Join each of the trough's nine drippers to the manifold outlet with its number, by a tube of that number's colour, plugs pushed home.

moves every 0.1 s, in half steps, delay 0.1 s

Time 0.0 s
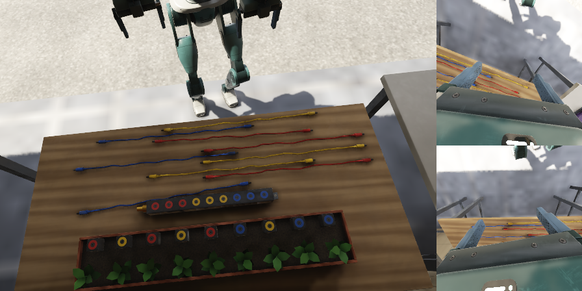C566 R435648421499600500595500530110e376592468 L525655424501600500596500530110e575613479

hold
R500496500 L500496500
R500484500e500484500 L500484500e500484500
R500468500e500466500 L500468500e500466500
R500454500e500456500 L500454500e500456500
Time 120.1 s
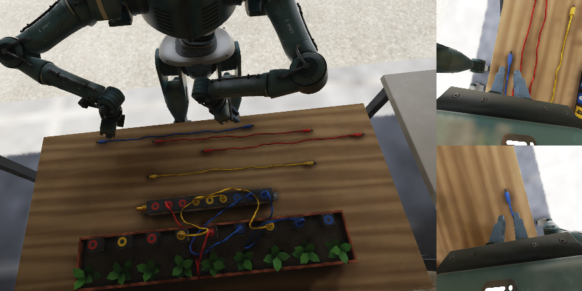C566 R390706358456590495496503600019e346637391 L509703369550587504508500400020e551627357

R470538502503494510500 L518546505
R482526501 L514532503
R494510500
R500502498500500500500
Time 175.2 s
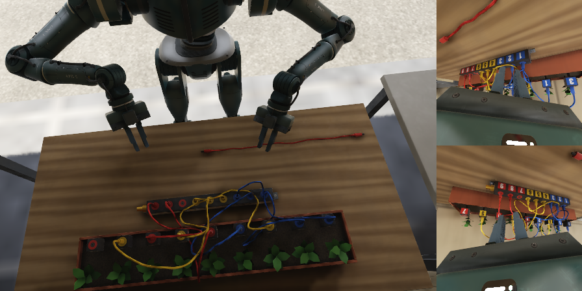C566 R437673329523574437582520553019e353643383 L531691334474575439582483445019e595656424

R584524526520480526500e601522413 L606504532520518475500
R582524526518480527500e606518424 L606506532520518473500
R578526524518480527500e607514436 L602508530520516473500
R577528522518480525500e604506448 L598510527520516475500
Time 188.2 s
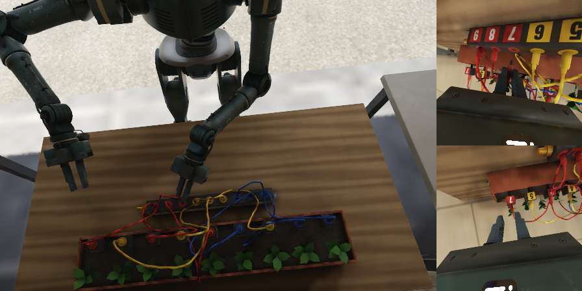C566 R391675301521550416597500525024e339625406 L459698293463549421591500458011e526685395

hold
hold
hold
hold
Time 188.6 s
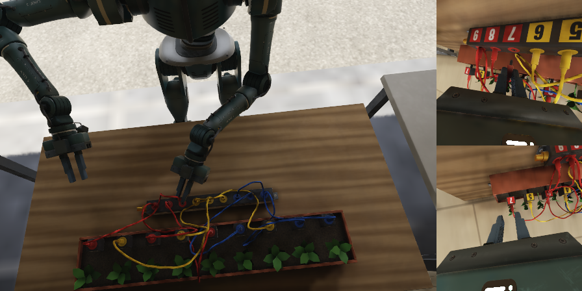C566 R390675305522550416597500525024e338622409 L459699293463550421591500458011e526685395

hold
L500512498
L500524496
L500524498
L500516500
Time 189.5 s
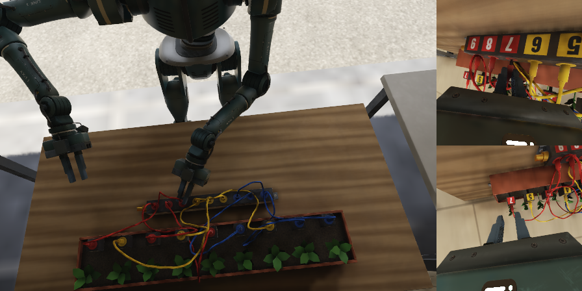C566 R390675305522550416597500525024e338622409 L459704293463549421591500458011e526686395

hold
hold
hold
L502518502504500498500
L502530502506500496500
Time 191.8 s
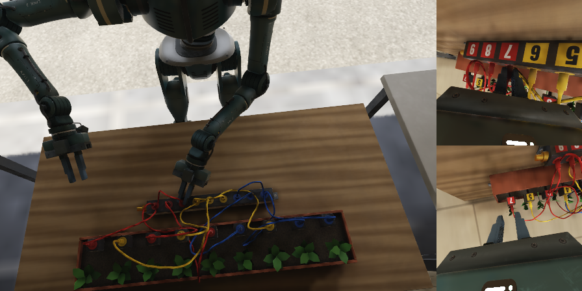C566 R390675305522550416597500525024e338622409 L459707293463550421591500458012e525686396

L502504500
L502504502
R496498506 L507492515
R489494511 L512480529
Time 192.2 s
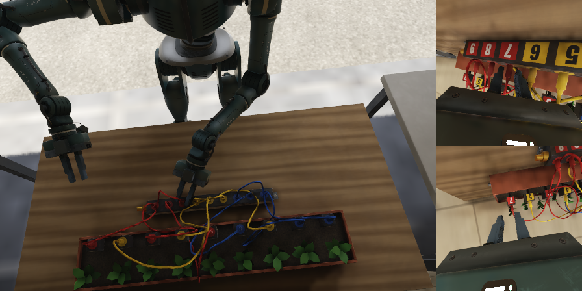C566 R390675305522550416597499525024e338622409 L459706293463549421591501458024e525686396

R483490517 L519470540
R479488518 L522462548500500498500
R478488520 L524458550
R480488521 L522458552
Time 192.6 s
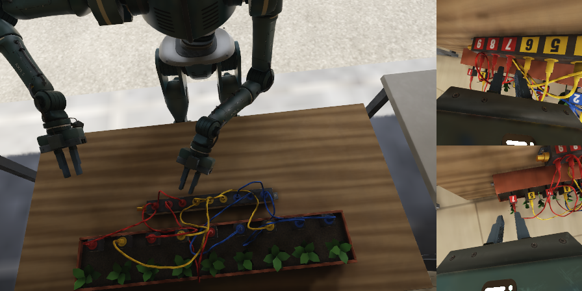C566 R386672308522550416597499525024e337617413 L464699303463549421591500458024e530689402

R481488519 L524458550
R481488519 L522458550
R483488517 L519464544
R485492513 L517472535
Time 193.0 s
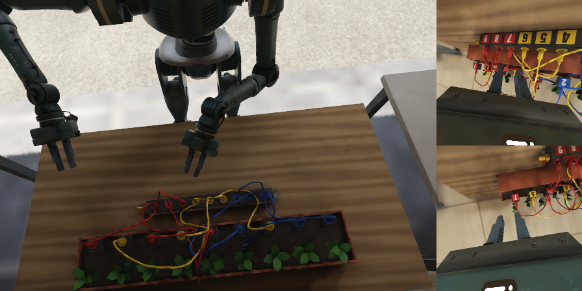C566 R382670313521550416597500525024e337611418 L469690314463550421591500458024e536691409

R489496509 L512480523
R493496508 L507486517
L503492508
R498498500
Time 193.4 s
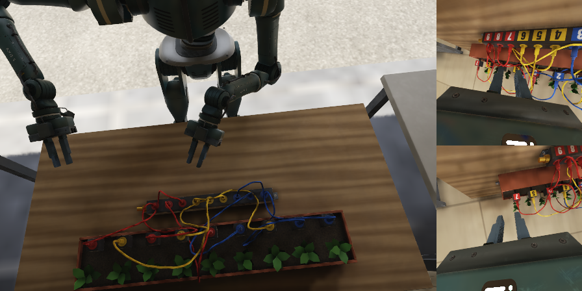C566 R380668315522550416597499525024e337608421 L471686319463549421591500458024e538691412

hold
hold
hold
hold
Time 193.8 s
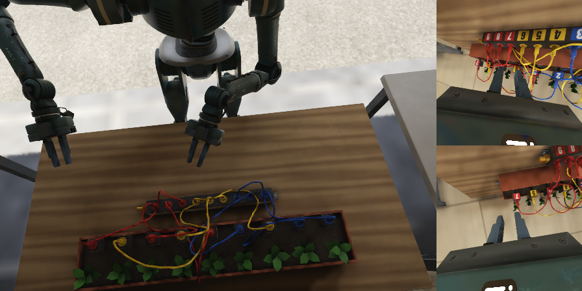C566 R380668315522550416597499525024e337608421 L471686319463550421591500458024e538691412

hold
hold
hold
hold
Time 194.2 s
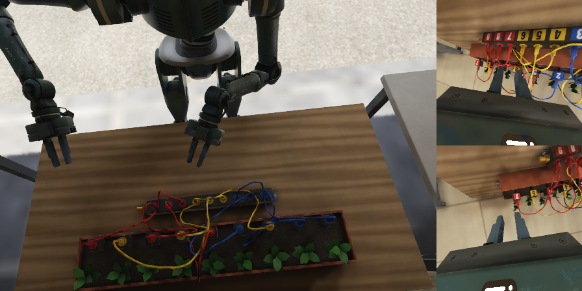C566 R380668315522550416597499525024e337608421 L471686319463550421591500458024e538691412

done
